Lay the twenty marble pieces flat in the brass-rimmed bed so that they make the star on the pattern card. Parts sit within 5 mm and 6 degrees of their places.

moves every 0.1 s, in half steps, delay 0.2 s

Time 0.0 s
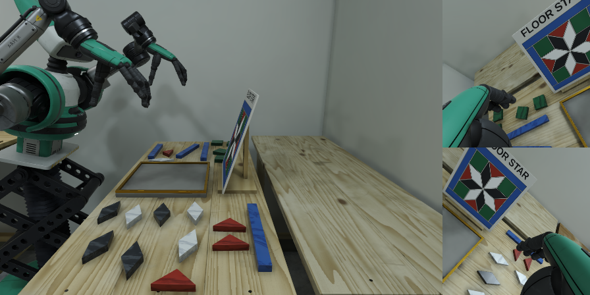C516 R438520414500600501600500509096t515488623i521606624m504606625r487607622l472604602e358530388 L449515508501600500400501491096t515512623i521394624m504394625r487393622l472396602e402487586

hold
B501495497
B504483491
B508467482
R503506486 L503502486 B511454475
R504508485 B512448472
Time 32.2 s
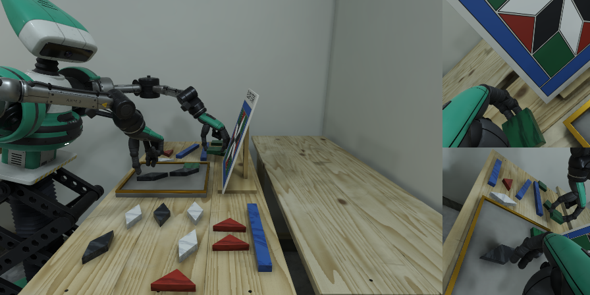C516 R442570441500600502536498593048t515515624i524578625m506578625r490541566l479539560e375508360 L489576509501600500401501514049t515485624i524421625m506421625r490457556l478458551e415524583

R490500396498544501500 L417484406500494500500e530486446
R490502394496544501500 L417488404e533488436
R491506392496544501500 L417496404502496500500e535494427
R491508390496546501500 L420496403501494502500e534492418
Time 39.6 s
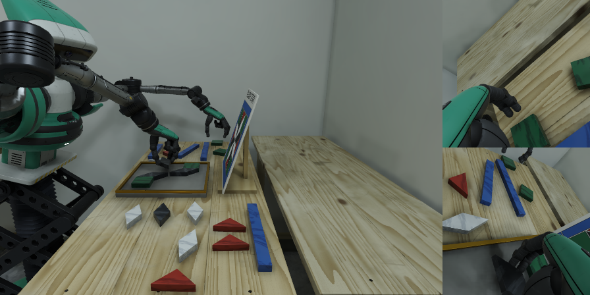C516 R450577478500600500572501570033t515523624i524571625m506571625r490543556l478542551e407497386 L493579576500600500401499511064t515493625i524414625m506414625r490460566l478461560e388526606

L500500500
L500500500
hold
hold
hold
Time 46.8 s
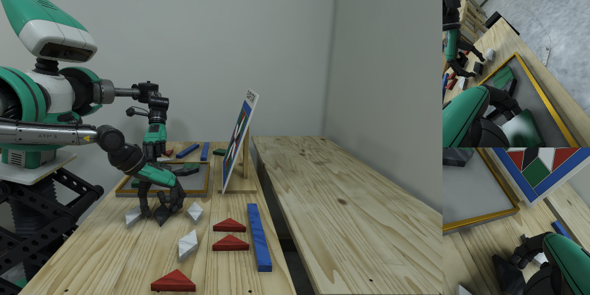C516 R460586407499600499588501547048t515515624i524578625m506578625r490540566l479539559e366522356 L437582481504600499502501600049t515485624i524422625m506421625r490457556l478458551e412531586

Rt500509500i500492500m500491500 Lt500496500i500502500m500502500
Rt500502500i500499500m500499500 L500500500t500501500i500499500m500499500
Rt500506499i499498500m500498499r500500499l500500499 Lt500501500i500499500m500499500
Rt501511498i499495499m500495498r500500497l500500497 Lt500502500i500498500m500498500
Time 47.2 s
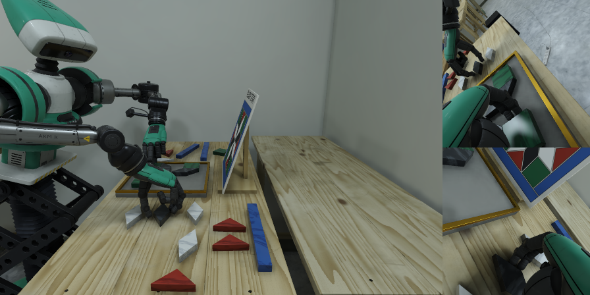C516 R460586407499600499588501547041t515519624i524574625m506574625r490540566l479539559e366522356 L438583481505600499502501600050t515486625i524421625m506421626r490457556l478458551e412531586

Rt501515497i499492499m500492498l501500497 Lt500502500i500497500m500498500
Rr500500497 Lt500503500i500497500m500497500
Ri500493499r500500497l501501498 Lr500501502l500501501
Rl500500498 Lt500501500r500503503l501502503
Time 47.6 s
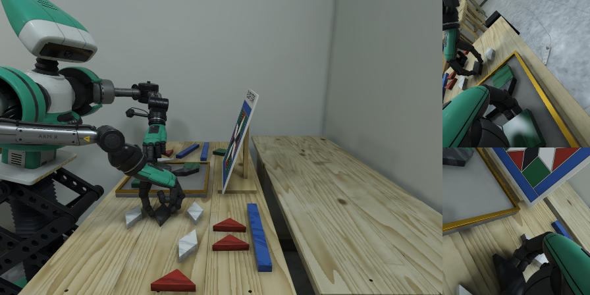C516 R460586407499600499588501547034t515524624i523572625m507572625r490540563l479539557e366522356 L438583481505600499502501600055t515488625i524419625m506419626r490457556l478458551e412531586

R500494500r500500497l500500498 L498490500r500502506l501502506
R500486502l500500498 L500482502r500500504l500500504
R499474506500498500500r500501497l500501498 L503472503r500500503l500500502
R498468514500496500500 L508468508r500500502l500500502
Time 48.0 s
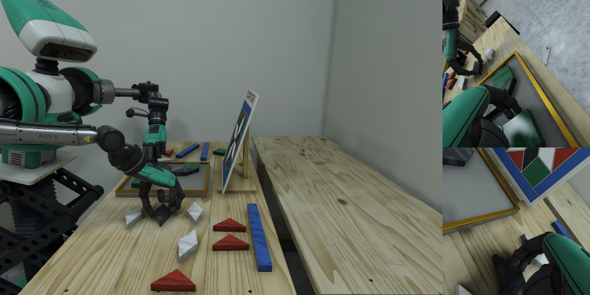C516 R460586407499600499588501547033t515524624i524572625m507572625r490540560l479539554e366522356 L438582481505600499502501600059t515490625i524417625m506417626r490460560l478460554e412531586

R500460533500494500500 L522462520r500500502
R501458554500490500500r500501499l500501499 L536460536t500502500i500497500m500497500r500500502
R499458576500486500500e539466510 L555462551r500500502l500500501
R499464593500486500500 L568470565500498500500
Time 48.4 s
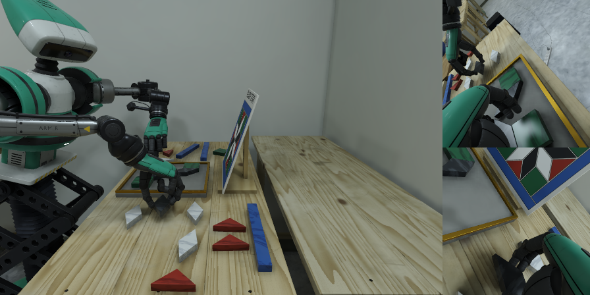C516 R460580410500600499587501549033t515523624i524572625m507572625r490541558l479540552e367520357 L440576483505600499502501600059t515490625i524417625m506417626r490459563l478460558e412529587

R498474603501486502500r500501499l500501499 L579480572500492502500r500501501e483492518
R500482605502486500500 L581486577500484502500l501501501
R499492601500484500500 L581492577500472502500r500500501
R499500593500484500500 L580498574500464500500
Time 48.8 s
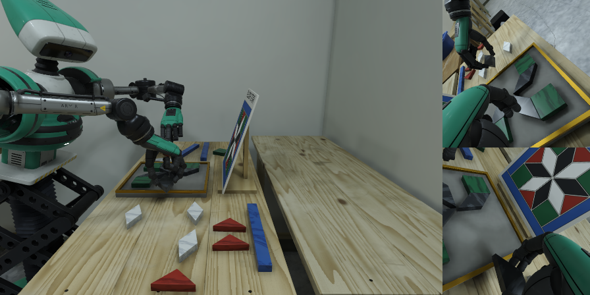C516 R460572428499600499582501557033t515524624i524572625m507572625r490542557l478541551e377511360 L453570496504600499500501600063t515492625i524414625m506414626r490460565l478460559e408527591

R500506579502488500500e553476534 L579504572500458500500
R499514562502490499500e542492527 L575506569500456502500
R500518541502492499500 L573508568500454502500
R500518525500494498500 L572508566500452500500
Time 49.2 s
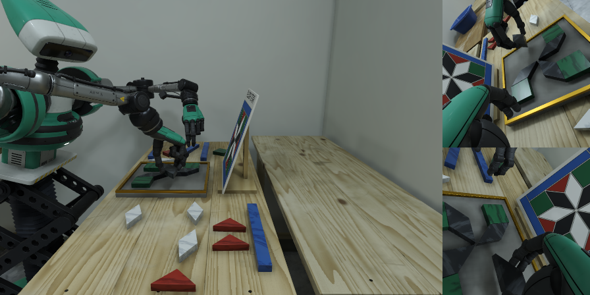C516 R460572447499600499576502565033t515524624i524572625m507572625r490542556l478542551e390502368 L470569512503600499476502597063t515492625i524414625m506414626r490460566l479461559e405527594

R501514513500496500500 L568512563502450500500e497492503
R501508504 L565516560502450500500e500492500
R500504500 L558518554500452500500e502496499
R500500500500500498500 L550520546500456500500
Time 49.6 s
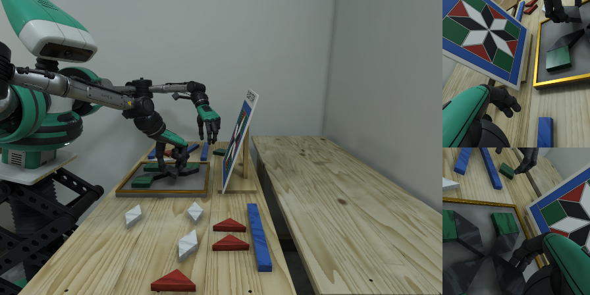C516 R460576454499600499573501569033t515524624i524572625m507572625r490542556l478542551e395502372 L484572526502600500445501584063t515492625i524414625m506414626r490460566l479461559e403527595

L539520535502464500500
L527518523502472500500
L517516515500478500500
L510514509500484500500
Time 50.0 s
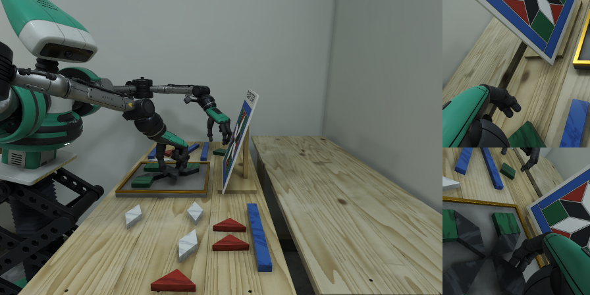C516 R460577454500600499572501569033t515524624i524572625m507572625r490542556l478542551e395502372 L495576536501600500422500563063t515492625i524414625m506414626r490460566l479461559e404526595

L505512505500490498500
L503508503
L501506502
Rt502513498r499501499 L500502500
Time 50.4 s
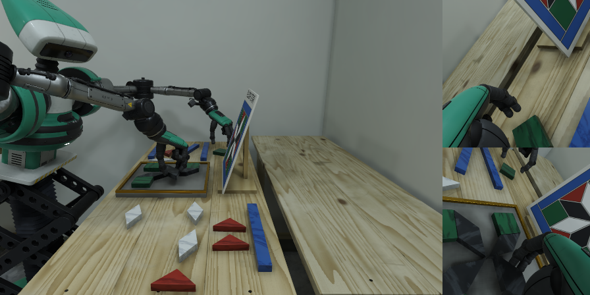C516 R460577454500600499572501569033t515524624i524572625m507572625r490542556l478542551e395502372 L498579538500600500415500553063t515492625i524414625m506414626r490460566l479461559e405527594

hold
hold
hold
R499502498502498500500 L498510501500500502500
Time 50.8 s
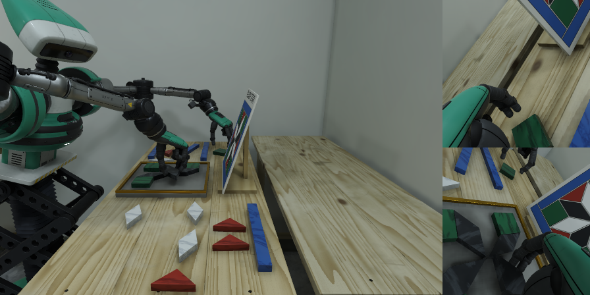C516 R460577454500600499572501569033t516524624i524572625m507572625r490543556l478542551e395502372 L498580538501600501415500553063t515492625i524414625m506414626r490460566l479461559e405527594

R497502497 L498520501
R497504497 L498528501
R498504500 L500526500
R500508500 L500520500
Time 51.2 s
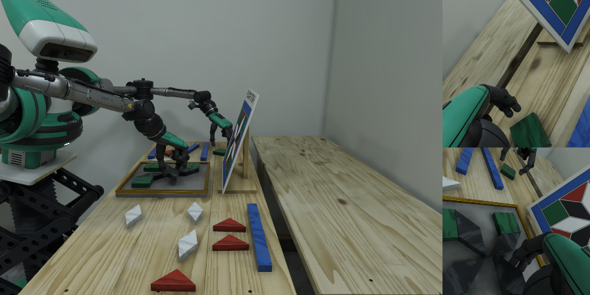C516 R460577454499600500572500570033t516524624i524572625m507572625r490543556l478542551e395503371 L498582538500600500415500552063t515492625i524414625m506414626r490460566l479461559e405528594

R500512500 L500512500
R498518501 L498506500
R498520501 L498502500
R498516501
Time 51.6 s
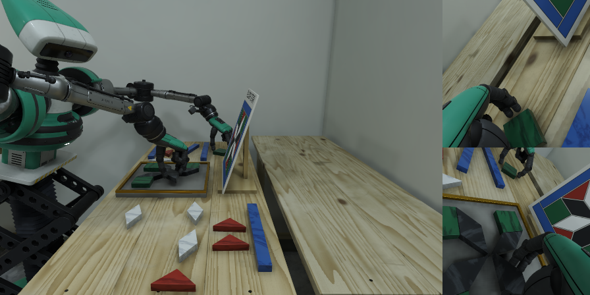C516 R460579453499600500572500570033t516524624i524572625m507572625r490543556l478542551e395503372 L498586538500600500415500553063t515492625i524414625m506414626r490460566l479461559e405529594

R500510500
hold
Rt501510498i499495499m499495499 Lt500498500i500503500m500503500
Rt500503500i500498500m500498500 Lt500492500i500508500m500509500
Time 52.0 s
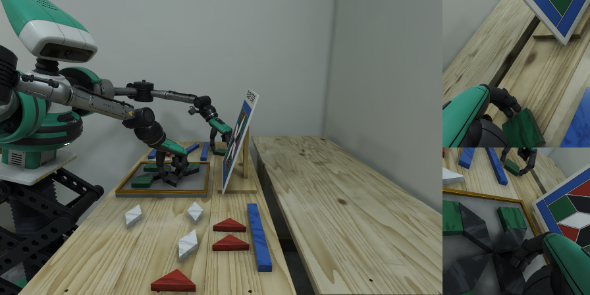C516 R460582454500600500572500570033t516524624i524572625m507572625r490543556l478542551e396504372 L498587538500600500415500553063t515492625i524414625m506414626r490460566l479461559e405530594

Rt500499500i500501500m500501500 Lt500499500i500501500m500501500
Rt500499500i500501500m500501500 Lt500494500i500503500m500502499r500500499l500500499
Rt500498500i500502500m500502500 Lt501489499i499505500m500505499r500500497l500500498
Rt500498500i500503500m500503500 Lt501485498i499508499m500508498l501500497
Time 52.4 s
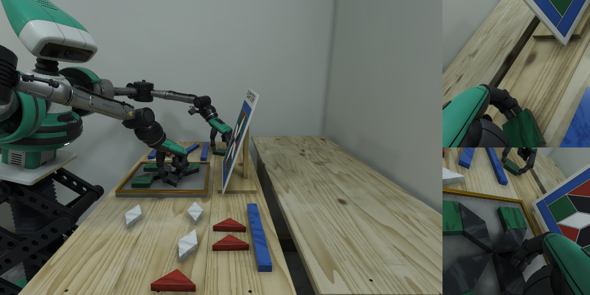C516 R460582454499600500572500570035t516522625i524573626m507572625r490543556l478542551e396504372 L498587538500600500415500553054t515488625i524419625m506419626r490460566l479461559e405530594

Rt500497500i500503500m500503500 Lr500500497
Rt500497500m500501500r500499502l500499501 Lt501486498i500509499m500508499r500500497l501499497
Rr500498506l501498505 Lr500500497
Rr500499504l500499504 Lr500500497l500500498
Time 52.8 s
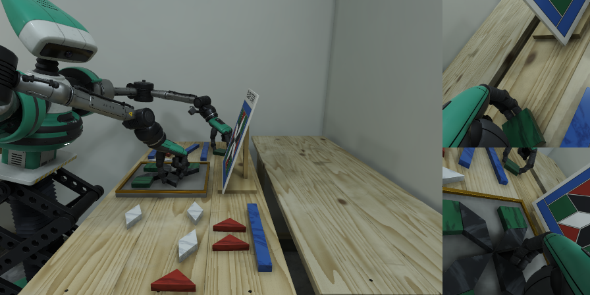C516 R460583454499600500572500570041t516520625i524576626m507576625r490543556l478542551e396504372 L498587538500600500415500553050t515485624i523420625m506420625r490460563l479461557e405530594

R500498500r501497504l501498504 Lr500500497l500500498
R500490500t499499500r501498504l501498503 L500492500
R500482500m500501500l501499503 L500484500r500499498l500499498
R503474495500502500500l500500503 L498476493500504502500
